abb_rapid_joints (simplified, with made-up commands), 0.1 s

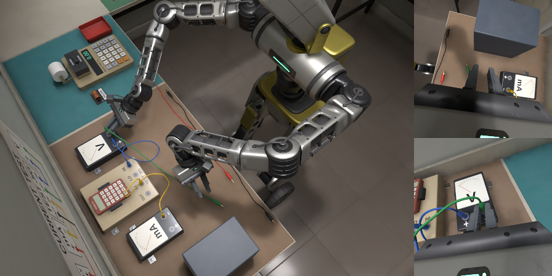R joints 78 48 -109 82 24 -37 85, 632 -308 74, 77 -7 -64, -9 -100 0, 11. L joints 99 8 -111 71 87 -104 -32, 507 134 190, 1 57 -82, 100 -3 0, 22. Torso joints 463. Base. Camera 703 400 1182, -28 -37 -89, -81 59 1
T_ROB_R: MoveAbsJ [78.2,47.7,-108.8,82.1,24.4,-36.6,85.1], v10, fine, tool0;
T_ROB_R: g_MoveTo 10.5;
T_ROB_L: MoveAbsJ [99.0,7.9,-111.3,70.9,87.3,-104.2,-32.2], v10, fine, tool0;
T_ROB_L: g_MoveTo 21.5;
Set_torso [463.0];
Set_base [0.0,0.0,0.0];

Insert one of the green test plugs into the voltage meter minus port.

T_ROB_R: MoveAbsJ [77.4,47.2,-108.8,81.2,23.5,-36.0,85.9], v40, fine, tool0;
T_ROB_R: g_MoveTo 0.0;
T_ROB_L: MoveAbsJ [98.9,7.7,-111.3,70.6,87.2,-104.1,-32.4], v20, fine, tool0;
